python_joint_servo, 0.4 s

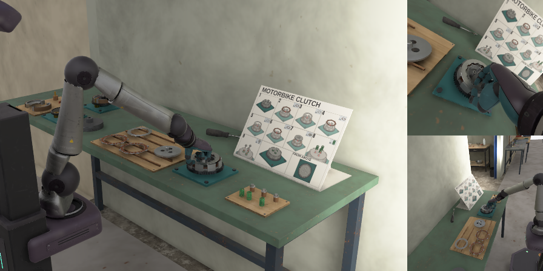R joints 44 15 20 111 48 24 -60, 528 -127 42, 10 15 -98, 99 -5 10, 2, tips 17 33 106, 18 58 108, 6 44 68, -10 42 60, -22 41 55. Torso joints 540. Base. Camera -635 -1314 787, 66 66 -36, 70 -71 0
arm.servo_j([0.765, 0.270, 0.344, 1.940, 0.832, 0.418, -1.046])
arm.gripper.move(0.002)
arm.move_thumb(0.017, 0.033, 0.106)
arm.move_index(0.018, 0.058, 0.108)
arm.move_middle(0.006, 0.044, 0.068)
arm.move_ring(-0.010, 0.042, 0.060)
arm.move_little(-0.022, 0.041, 0.055)
torso.move(0.540)
base.move(0.000, 0.000, 0.000)

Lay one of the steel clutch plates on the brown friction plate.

arm.servo_j([0.768, 0.262, 0.341, 1.939, 0.829, 0.428, -1.042])
arm.gripper.move(0.012)
arm.move_thumb(0.017, 0.026, 0.107)
arm.move_index(0.017, 0.067, 0.108)
arm.move_middle(0.006, 0.044, 0.070)
arm.move_ring(-0.010, 0.042, 0.061)
arm.move_little(-0.022, 0.041, 0.056)
